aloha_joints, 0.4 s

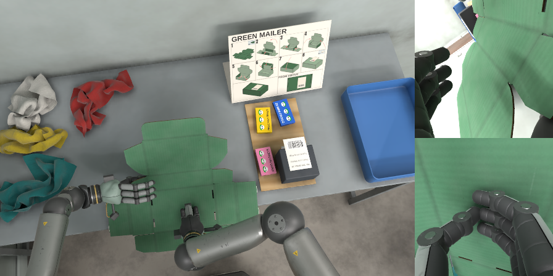R joints 85 -13 -122 90 -71 -45 18, 517 92 22, 66 1 -75, -75 -1 -66, 0, tips 0 -11 143, 23 -4 143, 0 1 142, -23 -3 143. L joints 62 51 -81 64 -38 61 -4, 611 212 127, 9 -96 -26, 57 26 -78, 82, tips 0 52 145, 23 -48 147, 0 -48 147, -23 -48 147. Torso joints 749. Base. Camera 349 62 1302, 31 -6 -95, -16 -99 0
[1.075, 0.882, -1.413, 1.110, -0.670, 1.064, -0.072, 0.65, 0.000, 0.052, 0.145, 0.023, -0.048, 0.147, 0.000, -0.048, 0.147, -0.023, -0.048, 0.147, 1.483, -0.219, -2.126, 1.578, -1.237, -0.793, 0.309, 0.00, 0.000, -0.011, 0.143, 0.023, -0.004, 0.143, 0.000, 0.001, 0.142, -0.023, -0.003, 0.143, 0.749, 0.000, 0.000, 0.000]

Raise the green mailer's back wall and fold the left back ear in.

[1.139, 0.928, -1.557, 1.195, -0.619, 1.103, -0.334, 0.52, 0.000, 0.044, 0.145, 0.023, -0.048, 0.146, 0.000, -0.049, 0.147, -0.023, -0.048, 0.147, 1.476, -0.214, -2.137, 1.556, -1.200, -0.786, 0.276, 0.00, 0.000, 0.017, 0.127, 0.023, -0.011, 0.139, 0.000, -0.009, 0.140, -0.023, -0.011, 0.139, 0.749, 0.000, 0.000, 0.000]
